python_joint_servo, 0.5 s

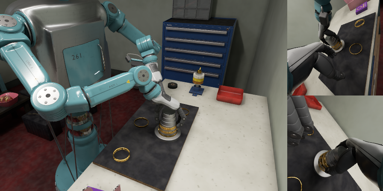R joints 64 15 -69 88 33 -70 42, 553 5 70, 0 0 -100, 91 42 0, 63, tips 15 7 124, 21 85 126, 4 84 126. L joints 43 37 -50 129 34 -84 35, 427 104 103, 0 0 -100, -86 50 0, 70, tips 15 -4 124, 21 -89 125, 4 -90 125. Torso joints 299. Base. Camera 814 -545 541, -48 71 -50, 83 55 -2
right.servo_j([1.114, 0.259, -1.201, 1.528, 0.569, -1.216, 0.731])
right.gripper.move(0.063)
right.move_thumb(0.015, 0.007, 0.124)
right.move_index(0.021, 0.085, 0.126)
right.move_middle(0.004, 0.084, 0.126)
left.servo_j([0.753, 0.650, -0.878, 2.251, 0.591, -1.466, 0.619])
left.gripper.move(0.070)
left.move_thumb(0.015, -0.004, 0.124)
left.move_index(0.021, -0.089, 0.125)
left.move_middle(0.004, -0.090, 0.125)
torso.move(0.299)
base.move(0.000, 0.000, 0.000)

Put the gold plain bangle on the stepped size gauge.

right.servo_j([1.113, 0.259, -1.202, 1.526, 0.571, -1.216, 0.730])
right.gripper.move(0.073)
right.move_thumb(0.015, 0.003, 0.124)
right.move_index(0.021, 0.091, 0.126)
right.move_middle(0.004, 0.091, 0.126)
left.move_index(0.021, -0.090, 0.125)
